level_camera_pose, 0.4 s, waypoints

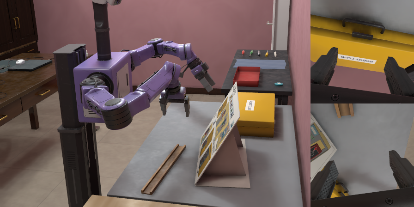R 62 607 1656, 10 93 36, -96 0 27, 90. L 248 591 1967, 56 81 -15, 26 0 96, 82. Base. Camera 756, -1 32 95, 100 4 0
R515652664510593536404500527090 L562648742556581485526500596082 B500500500

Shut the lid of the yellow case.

done
